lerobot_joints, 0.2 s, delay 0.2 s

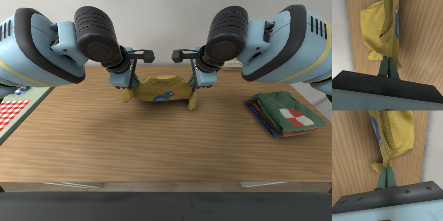R joints 125 33 -80 109 72 -88 -24, 560 -100 959, 44 9 -89, 88 14 45, 3. L joints 123 35 -77 111 71 -90 -25, 556 115 959, 44 -10 -89, -88 13 -45, 4. Torso joints 334. Base. Head 0 52. Camera 213 0 1227, 62 0 -79, 0 -100 0
{"right_j1.pos": 124.9, "right_j2.pos": 32.7, "right_j3.pos": -79.8, "right_j4.pos": 109.1, "right_j5.pos": 71.9, "right_j6.pos": -88.3, "right_j7.pos": -24.0, "right_grip.pos": 2, "left_j1.pos": 122.7, "left_j2.pos": 35.3, "left_j3.pos": -77.0, "left_j4.pos": 111.2, "left_j5.pos": 71.3, "left_j6.pos": -89.7, "left_j7.pos": -24.9, "left_grip.pos": 3, "t1.pos": 333.8, "forward.pos": 0.0, "left.pos": 0.0, "turn_left.pos": 0.0, "pan.pos": 0.1, "tilt.pos": 51.9}

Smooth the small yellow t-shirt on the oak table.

{"right_j1.pos": 120.9, "right_j2.pos": 33.6, "right_j3.pos": -80.4, "right_j4.pos": 113.4, "right_j5.pos": 76.0, "right_j6.pos": -90.2, "right_j7.pos": -20.0, "right_grip.pos": 5, "left_j1.pos": 118.7, "left_j2.pos": 36.1, "left_j3.pos": -77.6, "left_j4.pos": 114.9, "left_j5.pos": 75.9, "left_j6.pos": -91.6, "left_j7.pos": -21.6, "left_grip.pos": 0, "t1.pos": 333.2, "forward.pos": 0.0, "left.pos": 0.0, "turn_left.pos": 0.0, "pan.pos": 0.2, "tilt.pos": 51.9}
